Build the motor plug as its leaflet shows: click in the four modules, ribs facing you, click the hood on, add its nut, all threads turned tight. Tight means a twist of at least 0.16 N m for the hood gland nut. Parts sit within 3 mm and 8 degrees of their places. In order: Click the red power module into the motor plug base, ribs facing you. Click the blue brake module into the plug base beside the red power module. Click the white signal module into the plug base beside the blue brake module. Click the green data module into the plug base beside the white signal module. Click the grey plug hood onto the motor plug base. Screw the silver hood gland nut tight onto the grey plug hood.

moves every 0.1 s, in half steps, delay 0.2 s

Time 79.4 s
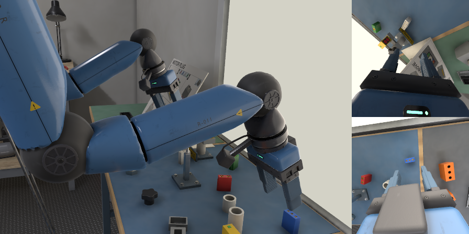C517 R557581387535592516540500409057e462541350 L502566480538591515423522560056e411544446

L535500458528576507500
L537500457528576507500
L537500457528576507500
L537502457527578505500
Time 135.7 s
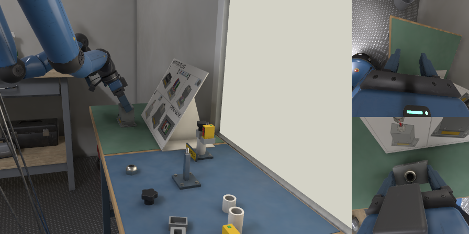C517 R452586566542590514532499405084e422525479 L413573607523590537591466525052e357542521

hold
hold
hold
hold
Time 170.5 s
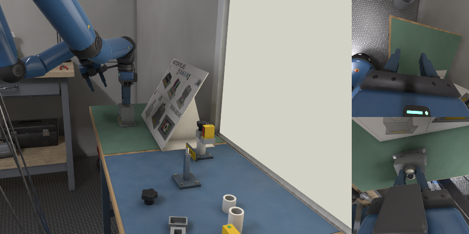C517 R451580565500600499530500405031e433514488 L413574607523590536591466525052e357541521

R499500498500548500500
R499500498500550500500
R499500498500552500500
R499500498500550500500
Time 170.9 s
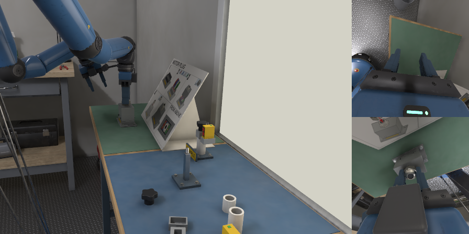C517 R451580565499600500502500400031e433515488 L413574607523590536591466525052e357541521

R499500498500538500500
R500498500500494500500
hold
hold
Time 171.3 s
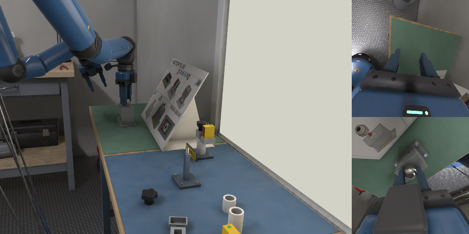C517 R451580565499600500476500403033e433515488 L413574607523590537591466525052e357541521

hold
hold
R499498498500502500520
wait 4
R500500500
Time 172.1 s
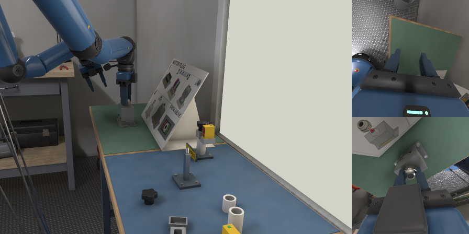C517 R451580565499600500483500401032e433515488 L413574607523590536591466525052e358541521

R500500500500500500500
R500492500
R502484499502500499500
R500470496510500497500
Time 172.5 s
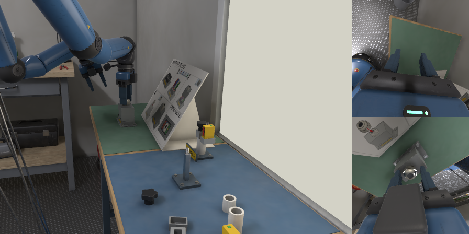C517 R451580565499600500482500402052e433515488 L413574607523590537591466525052e357541521

R497458488518500496500
R494452478526500494500
R493452468531500491500
R490454456534500492500
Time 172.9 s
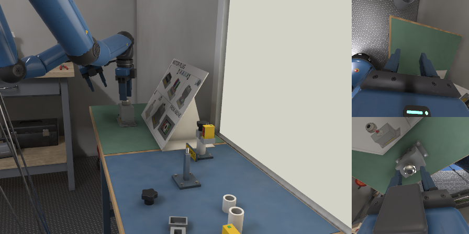C517 R451575565501600505482505402052e432520482 L413574607523590536591466525052e357541521

R487456446536500491500
R488464444530500492500
R487474451520500495500
R491484464512500497500
